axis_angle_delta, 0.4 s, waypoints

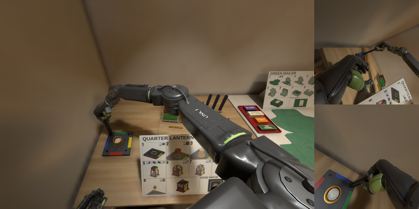R 625 27 160, 1 2 -100, 46 89 2, 2, tips 15 34 124, 16 57 126, 7 45 63, -10 43 56, -22 42 51. L 273 100 151, 42 -90 8, -88 -39 26, 26, tips 15 -27 124, 21 -67 125, 4 -67 126, -12 -68 122, -27 -70 109. Base. Camera 97 -37 680, 67 -34 -66, -45 -89 0

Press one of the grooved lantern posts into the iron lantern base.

right position: 0.1 0.0 -0.5; gripper: 0.0; thumb: 0.6 3.3 -1.6; index: 0.7 -3.3 -1.8; middle: 0.0 0.0 0.0; ring: 0.0 0.0 0.0; little: 0.0 0.0 0.0
left rotation: 0.62 -0.78 0.08 0.1; gripper: 2.5; thumb: 0.0 0.0 0.0; index: 0.0 0.0 0.0; middle: 0.0 0.0 0.0; ring: 0.0 0.1 0.0; little: 0.0 0.0 0.0
base: 0.0 0.0 0.0
